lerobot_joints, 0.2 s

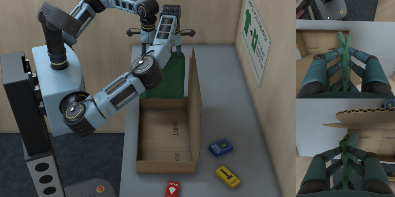R joints 113 -1 -91 53 -74 93 -14, 541 44 339, 15 10 -98, -34 -93 -14, 3, tips 18 -11 128, 19 8 128, -19 9 129, -19 -10 129. L joints 124 30 -98 95 -60 97 134, 434 83 340, 0 0 -100, 35 94 0, 3, tips 19 10 128, 19 -8 128, -19 -10 128, -19 11 128. Torso joints 685. Base. Camera -6 -1138 1222, 25 71 -66, 94 -35 -1
{"right_j1.pos": 113.4, "right_j2.pos": -0.8, "right_j3.pos": -91.2, "right_j4.pos": 53.5, "right_j5.pos": -73.9, "right_j6.pos": 93.2, "right_j7.pos": -13.9, "right_grip.pos": 2, "right_thumb_x.pos": 18.0, "right_thumb_y.pos": -10.7, "right_thumb_z.pos": 128.4, "right_index_x.pos": 18.6, "right_index_y.pos": 8.2, "right_index_z.pos": 127.8, "right_middle_x.pos": -18.6, "right_middle_y.pos": 9.3, "right_middle_z.pos": 128.8, "right_ring_x.pos": -18.6, "right_ring_y.pos": -9.7, "right_ring_z.pos": 128.8, "left_j1.pos": 123.9, "left_j2.pos": 29.8, "left_j3.pos": -98.0, "left_j4.pos": 94.6, "left_j5.pos": -60.0, "left_j6.pos": 96.8, "left_j7.pos": 134.3, "left_grip.pos": 2, "left_thumb_x.pos": 18.5, "left_thumb_y.pos": 10.4, "left_thumb_z.pos": 128.1, "left_index_x.pos": 18.6, "left_index_y.pos": -8.4, "left_index_z.pos": 127.9, "left_middle_x.pos": -18.6, "left_middle_y.pos": -9.6, "left_middle_z.pos": 128.4, "left_ring_x.pos": -18.6, "left_ring_y.pos": 10.5, "left_ring_z.pos": 128.3, "t1.pos": 685.5, "forward.pos": 0.0, "left.pos": 0.0, "turn_left.pos": 0.0}

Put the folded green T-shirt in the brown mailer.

{"right_j1.pos": 113.4, "right_j2.pos": -1.5, "right_j3.pos": -91.3, "right_j4.pos": 52.6, "right_j5.pos": -74.0, "right_j6.pos": 93.3, "right_j7.pos": -14.1, "right_grip.pos": 0, "right_thumb_x.pos": 18.1, "right_thumb_y.pos": 8.4, "right_thumb_z.pos": 118.3, "right_index_x.pos": 18.6, "right_index_y.pos": -18.4, "right_index_z.pos": 110.7, "right_middle_x.pos": -18.6, "right_middle_y.pos": -20.3, "right_middle_z.pos": 109.6, "right_ring_x.pos": -18.6, "right_ring_y.pos": 19.3, "right_ring_z.pos": 110.3, "left_j1.pos": 123.8, "left_j2.pos": 30.3, "left_j3.pos": -98.0, "left_j4.pos": 94.8, "left_j5.pos": -60.1, "left_j6.pos": 96.7, "left_j7.pos": 134.1, "left_grip.pos": 0, "left_thumb_x.pos": 18.1, "left_thumb_y.pos": -7.2, "left_thumb_z.pos": 119.1, "left_index_x.pos": 18.6, "left_index_y.pos": 18.5, "left_index_z.pos": 110.8, "left_middle_x.pos": -18.6, "left_middle_y.pos": 18.9, "left_middle_z.pos": 110.2, "left_ring_x.pos": -18.6, "left_ring_y.pos": -18.3, "left_ring_z.pos": 110.2, "t1.pos": 685.5, "forward.pos": -6.6, "left.pos": -14.8, "turn_left.pos": -0.3}
